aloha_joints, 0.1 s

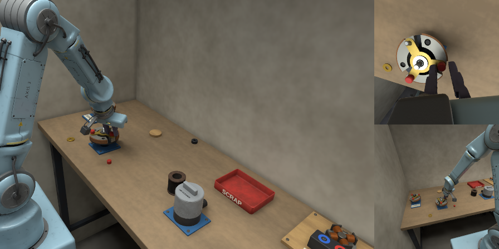R joints -13 14 11 130 -7 20 -10, 440 169 84, 27 16 -95, 51 -86 0, 22. Torso joints 431. Camera -22 -714 633, 62 64 -46, 75 -66 9
[-0.230, 0.248, 0.196, 2.277, -0.119, 0.347, -0.183, 0.31, 0.431]

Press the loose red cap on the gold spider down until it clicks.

[-0.223, 0.229, 0.203, 2.256, -0.126, 0.403, -0.203, 0.00, 0.431]
